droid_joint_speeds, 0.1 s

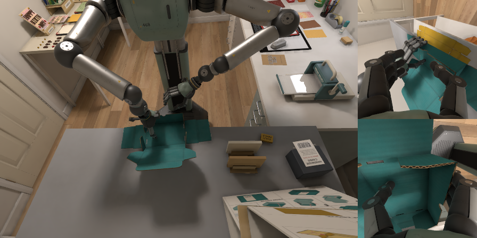R joints 88 15 -115 88 -64 11 -23, 473 -52 851, -19 7 -98, -98 -11 18, 101, tips 0 -60 145, 23 58 147, 0 58 146, -23 58 147. L joints 75 63 -117 132 -5 -13 46, 398 45 949, 29 -77 -56, 4 60 -80, 54, tips 0 37 145, 23 -35 146, 0 -35 147, -23 -36 146. Torso joints 788. Base. Camera 981 195 1666, -56 -12 -82, -5 99 -11

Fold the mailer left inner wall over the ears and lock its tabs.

[0.00, 0.00, 0.00, 0.01, 0.00, -0.01, 0.01, 0.23, 0.000, 0.033, -0.009, 0.000, 0.000, 0.000, 0.000, -0.034, -0.002, 0.000, -0.026, -0.001, -0.20, 0.31, -0.04, 0.10, 0.28, 0.09, -0.06, 0.59, 0.000, -0.027, 0.000, 0.000, 0.033, 0.000, 0.000, 0.020, 0.008, 0.000, 0.028, -0.003, 0.000, 0.000, 0.000, 0.00]
